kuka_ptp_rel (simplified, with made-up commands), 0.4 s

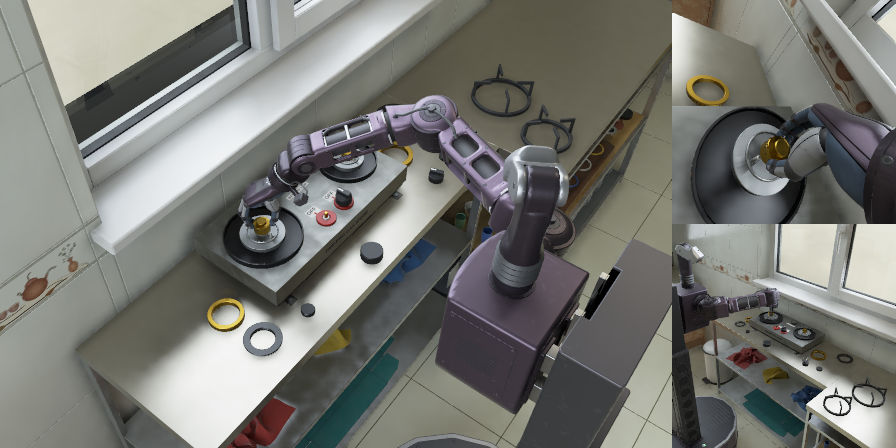R joints 97 28 -113 77 95 -36 10, 616 -52 114, 0 0 -100, 77 64 0, 29, tips 13 18 104, 20 60 105, 5 59 105, -9 35 47, -18 35 43. Torso joints 619. Base. Camera -135 659 1232, 41 -53 -74, -79 -61 0

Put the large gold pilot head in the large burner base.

PTP_REL {A1 -0.95, A2 -0.19, A3 -0.10, A4 -0.37, A5 -0.67, A6 0.71, A7 0.14}
GRIP(14.5)
